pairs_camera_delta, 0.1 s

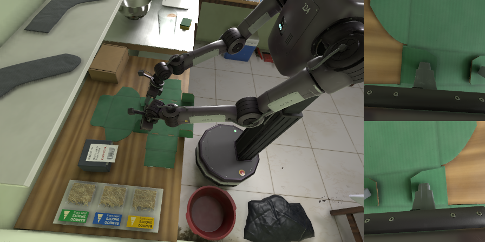R -189 -109 993, -48 59 65, 5 -72 69, 0. L -198 13 916, -45 28 85, 8 -93 35, 0. Base. Camera 824, 10 -52 -85

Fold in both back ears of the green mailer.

R: position x=+2 y=-5 z=-2 rotation rx=-0.1 ry=+0.1 rz=-0.2 grip=+1 | L: position x=+2 y=-5 z=-16 rotation rx=+0.1 ry=+0.3 rz=+0.0 | base forward=+0 left=+0 turn_left=+0.0
